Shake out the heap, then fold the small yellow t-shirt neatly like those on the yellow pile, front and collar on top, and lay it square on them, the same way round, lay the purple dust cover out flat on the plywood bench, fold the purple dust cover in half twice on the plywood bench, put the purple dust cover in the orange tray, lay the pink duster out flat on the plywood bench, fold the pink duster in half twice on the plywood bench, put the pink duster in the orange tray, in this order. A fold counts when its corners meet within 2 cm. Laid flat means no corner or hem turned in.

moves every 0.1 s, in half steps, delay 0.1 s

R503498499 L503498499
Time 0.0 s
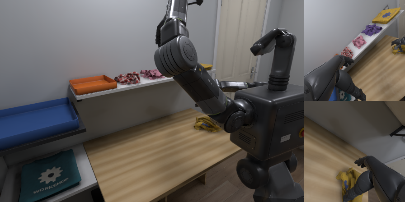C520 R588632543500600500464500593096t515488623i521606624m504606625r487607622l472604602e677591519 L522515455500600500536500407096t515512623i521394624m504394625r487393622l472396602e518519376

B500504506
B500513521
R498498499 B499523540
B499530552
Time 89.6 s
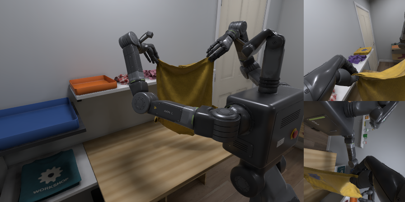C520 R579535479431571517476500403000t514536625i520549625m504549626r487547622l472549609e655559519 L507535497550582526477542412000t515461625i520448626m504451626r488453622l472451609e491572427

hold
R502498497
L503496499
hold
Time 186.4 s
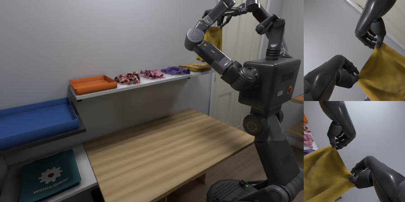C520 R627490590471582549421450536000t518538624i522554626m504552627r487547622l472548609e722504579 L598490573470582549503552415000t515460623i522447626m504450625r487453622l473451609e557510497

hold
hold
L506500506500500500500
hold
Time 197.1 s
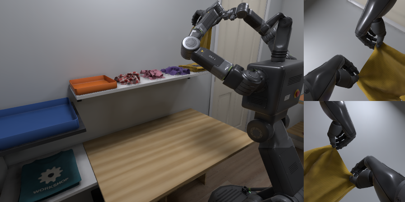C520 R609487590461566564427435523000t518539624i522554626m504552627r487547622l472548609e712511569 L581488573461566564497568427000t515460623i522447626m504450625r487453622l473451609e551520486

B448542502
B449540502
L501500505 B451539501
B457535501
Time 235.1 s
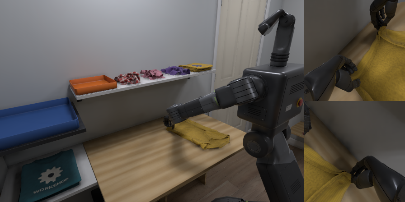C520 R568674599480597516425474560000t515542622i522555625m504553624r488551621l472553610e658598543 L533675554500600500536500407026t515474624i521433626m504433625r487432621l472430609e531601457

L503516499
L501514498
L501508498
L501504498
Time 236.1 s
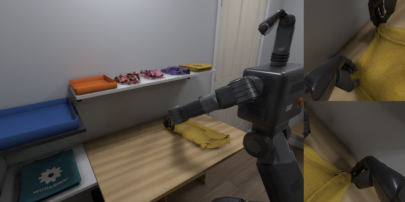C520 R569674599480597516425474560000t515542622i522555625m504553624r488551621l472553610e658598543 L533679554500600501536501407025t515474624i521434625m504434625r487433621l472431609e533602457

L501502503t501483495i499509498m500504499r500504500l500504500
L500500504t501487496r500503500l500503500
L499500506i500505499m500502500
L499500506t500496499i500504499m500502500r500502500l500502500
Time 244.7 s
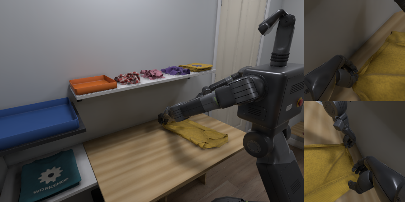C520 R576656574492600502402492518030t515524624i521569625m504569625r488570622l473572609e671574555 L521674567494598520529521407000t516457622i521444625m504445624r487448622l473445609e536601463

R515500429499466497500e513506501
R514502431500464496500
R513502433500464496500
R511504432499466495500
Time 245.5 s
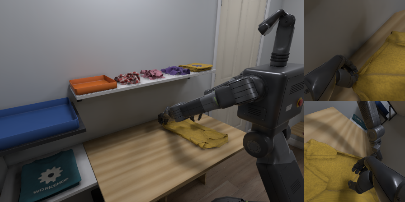C520 R581658546497600500405497470030t515524624i521569625m504569625r488570622l473572609e675579555 L521674567494598520529521407000t516457622i521444625m504445624r487448622l473445609e536601463

R510508426500466496500
R511514425499466497500
R510518419500466500500
R510522419500466500500
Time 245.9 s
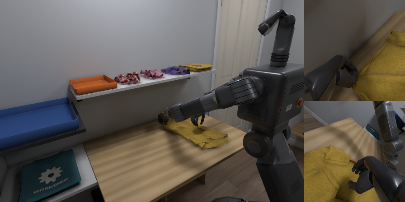C520 R583661531500600500415500447030t515524624i521569625m504569625r488570622l473572609e672580554 L521674567494598520529521407000t516457622i521444625m504445624r487448622l473445609e536601463

R507530423500466500500e469526486
R505538430500466500500
R504544444500470500500
R503544464500476500500
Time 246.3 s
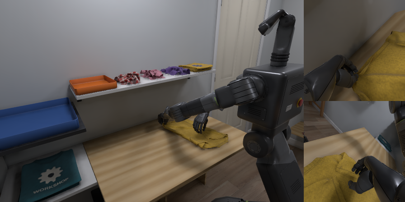C520 R584667516500600500430500428030t515524624i521569625m504569625r488570622l473572609e667586551 L521674567494598520529521407000t516457622i521444625m504445624r487448622l473445609e536601463

R503534480500484500500
R502516492
R502504497
hold
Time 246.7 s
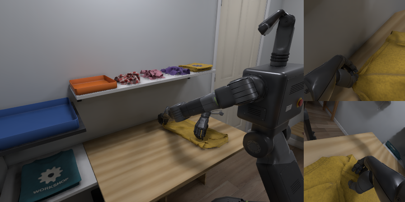C520 R584674511500600500440500420030t515524624i521569625m504569625r488570622l473572609e664592548 L521674567494598520529521407000t516457622i521444625m504445624r487448622l473445609e536601463

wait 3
R502498501
R501498503
hold
hold
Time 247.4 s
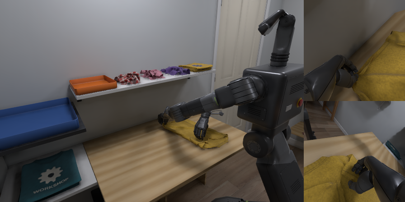C520 R584674511500600500440500420030t515524624i521569625m504569625r488570622l473572609e664592548 L521674567494598520529521407000t516457622i521444625m504445624r487448622l473445609e536601463

hold
R501500498
R501508498
R503514499
R503516499
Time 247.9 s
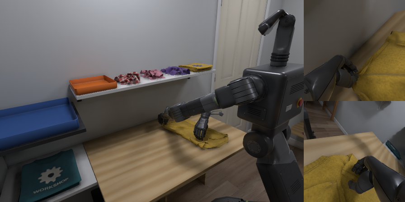C520 R584676511500600500439500420030t515524624i521569625m504569625r488570622l473572609e664593548 L521674567494598520529521407000t516457622i521444625m504445624r487448622l473445609e536601463

R501514498
R501510498
R501504498
R503502499
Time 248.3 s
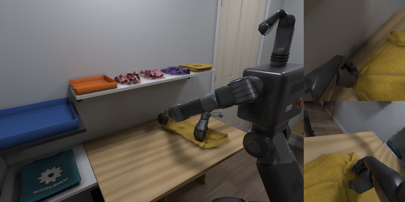C520 R584678511500600500439500420030t515524624i521569625m504569625r488570622l473572609e664595547 L521674567494598520529521407000t516457622i521444625m504445624r487448622l473445609e536601463

R503502499
R503504499
R501504498t500502500i500497500m500498500r500498500l500497500
R500502496t500506499i500498500m500499500r500495500l500495500
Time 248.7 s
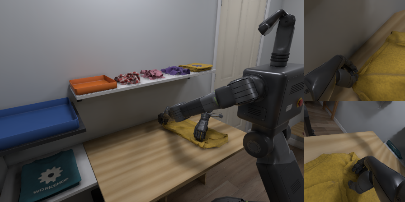C520 R584679511500600500440500420030t515524624i521569625m504569625r488570622l473572609e664595547 L521674567494598520529521407000t516457622i521444625m504445624r487448622l473445609e536601463

R500502496t501512497i500496499m500498499
R499502495t501517495i500493498m500496499r500496500l500496500
R499502495t501513497
R499502495
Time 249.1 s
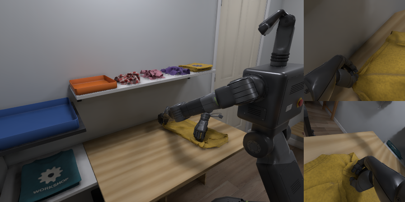C520 R583679510500600500440500420011t516538621i521564624m504565624r488564622l473567609e663596546 L521674567494598520529521407000t516457622i521444625m504445624r487448622l473445609e536601463

R499500495t500503500i500497500m500498500r500498500l500498500
R498500492t500503499i500496500m500498500r500497500l500497500
R498500492
R496502491t500503500i500497500m500498501r500497500l500497500
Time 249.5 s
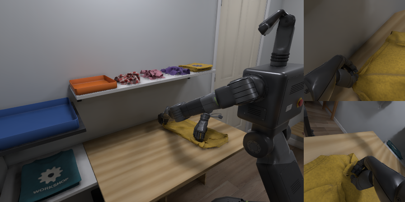C520 R583679509500600500440500420002t516543620i521559623m504561623r488562622l473564609e662596546 L521674567494598520529521407000t516457622i521444625m504445624r487448622l473445609e536601463

R498502492t500503500
R499500495i500498500m500498501r500498500l500498500
Rt501505498i499497499m500499500r500498500l500497500
Rt501506498m500499500r500497500
Ri500496499m500499500
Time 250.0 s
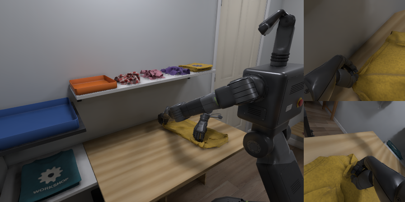C520 R582679508500600500440500420000t515544621i521557623m504558623r488558622l473560609e661596545 L521674567494598520529521407000t516457622i521444625m504445624r487448622l473445609e536601463

hold
Rl500499500
Rm500499500
Rt501506498i499496499r500499500
hold
Rt501507498i499495499m500499500l500499500
Ri500495499
Rm500498500r500499500
Rt502508497i500495498l500499500
R502496497i500494498r500499500
R501486494500502500500r500499500
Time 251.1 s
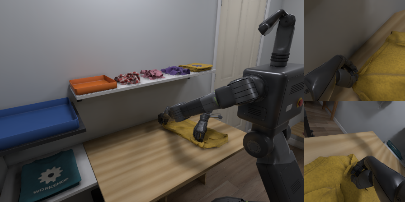C520 R582679508500600500440500420000t515543622i521557624m504556624r488555622l473557609e661596545 L521674567494598520529521407000t516457622i521444625m504445624r487448622l473445609e536601463

R500472493
R497460489500502500500m500498500l500499500
R494456487500504500500t501509497
R492460483
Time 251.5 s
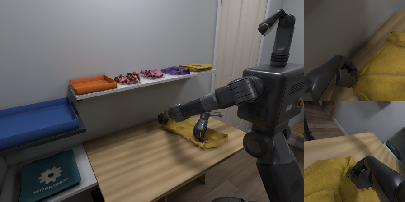C520 R581675507500600500439500421000t515544622i521557624m504556624r488554622l473556609e661593547 L521674567494598520529521407000t516457622i521444625m504445624r487448622l473445609e536601463

R488464481499506502500i499493498r500499500
R485468479497508501500m501498499l500499500e484476504
R481470477500510500500i499492498e476472502
R477472472500510500500t502509496m500497499r500499500
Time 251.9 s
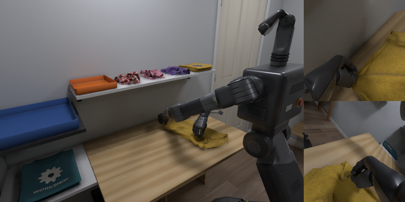C520 R579667504500600499435499424000t515544622i521557625m504555624r488553622l473555609e659589548 L521674567494598520529521407000t516457622i521444625m504445624r487448622l473445609e536601463

R479478473500508500500
R483484478500506500500t502510496i500492497r500499500l500499500
R491490488
hold
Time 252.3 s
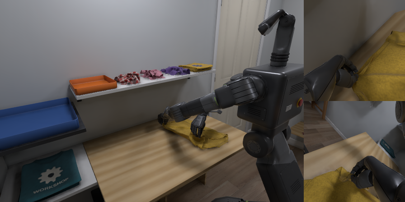C520 R574663499500600500431500428000t515544622i521557625m504555624r488553622l472555609e654585547 L521674567494598520529521407000t516457622i521444625m504445624r487448622l473445609e536601463

R501498498
hold
hold
R490498489500504500500
R478500479500506500500
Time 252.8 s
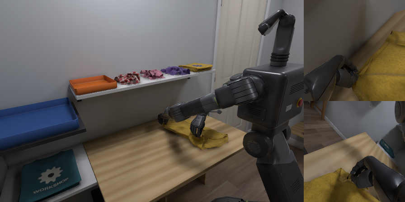C520 R573663498500600500431500428000t515544622i521557625m504555624r488552622l472554609e654585547 L521674567494598520529521407000t516457622i521444625m504445624r487448622l473445609e536601463

R463502468500508500500
R457504462502510501500
R455506459502512501500
R457512460502510501500
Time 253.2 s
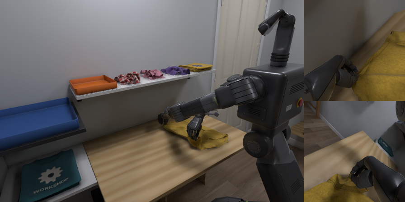C520 R565664492500600500426500433000t515544622i521557625m504555624r488552622l472554609e647586543 L521674567494598520529521407000t516457622i521444625m504445624r487448622l473445609e536601463

R457520460499510502500e463530461
R460528462499508502500e475552457
R471526471500506500500e487558459
R482520480502504501500e495548469
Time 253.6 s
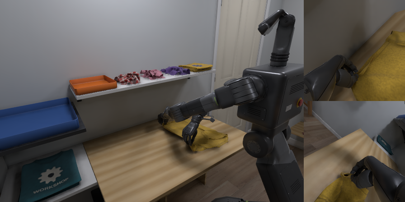C520 R556669484500600499422500437000t515544622i521557625m504555624r488552622l472554609e639591536 L521674567494598520529521407000t516457622i521444625m504445624r487448622l473445609e536601463

R492510490e499526483
hold
hold
hold
hold
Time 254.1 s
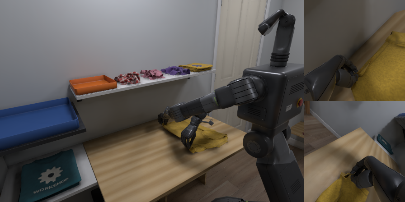C520 R555671482500600500421500438000t515544622i521557625m504555624r488552622l472554609e638598531 L521674567494598520529521407000t516457622i521444625m504445624r487448622l473445609e536601463

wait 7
R507482504e510504506 L505494499501502503500
R515466509e524506515 L509490501500504504500
R526450518 L513486501500508507500
R534444525 L517482503501510510500
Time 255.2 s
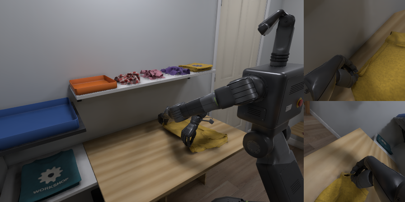C520 R556668483500600500421500438000t515544622i521557625m504555624r488552622l472554609e641598533 L521674567493598520527522406000t516457622i521444625m504445624r487448622l473445609e536601463

R540444531498500499500 L517486503501510510500
R542450530 L517488506501510510500
R546456533 L517488506502512508500
R549462535 L519488507502514508500
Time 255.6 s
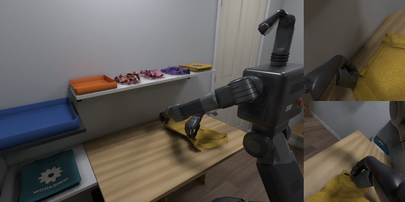C520 R563658489500600500421500438000t515544622i521557625m504555624r488552622l472554609e648593541 L524671568488597522519524405000t516457622i521444625m504445624r487448622l473445609e535601462

R554466538 L518488509503514507500
R558470540 L520490510501514505500
R559474541 L521492508501514505500
R558480543e561476528 L521494508501514505500
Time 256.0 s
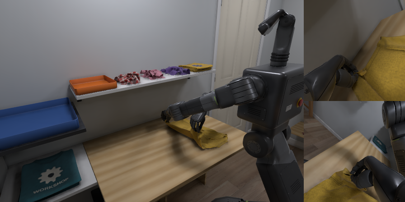C520 R573651497500600500421500439000t515544622i521557625m504555624r488552622l472554609e660589548 L527670571485596524508526404000t516457622i521444625m504445624r487448622l473445609e535599463

R560488544 L523494509501514505500
R559498541 L520496510501514505500
R559508541 L520500510501514505500
R558516543 L520502510501514505500
